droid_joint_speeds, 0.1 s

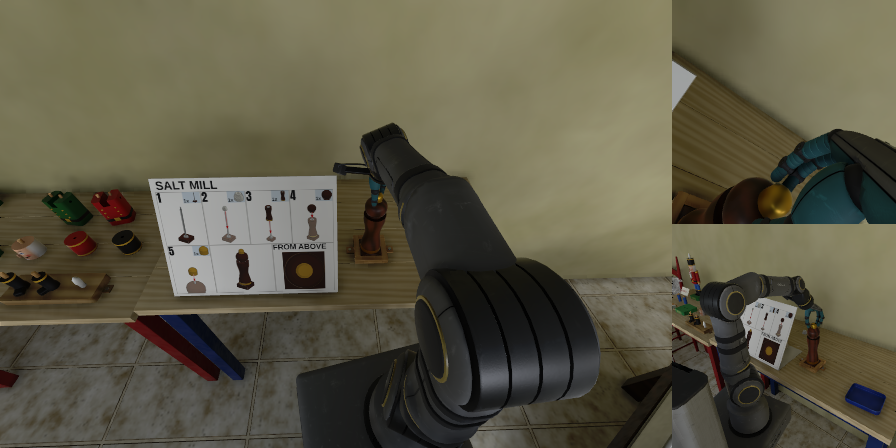R joints 36 -9 30 113 -16 43 35, 459 -64 1016, -2 2 -100, 84 -54 -3, 33, tips 13 16 105, 20 62 105, 6 62 105. Torso joints 475. Base. Camera 16 141 1446, 65 -16 -74, -23 -97 0

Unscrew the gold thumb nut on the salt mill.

[-0.34, 0.91, 0.37, -0.78, -0.93, 1.76, 2.49, 0.59, 0.000, 0.000, 0.000, 0.000, 0.000, 0.000, 0.000, 0.000, 0.000, 0.000, 0.000, 0.000, 0.00]
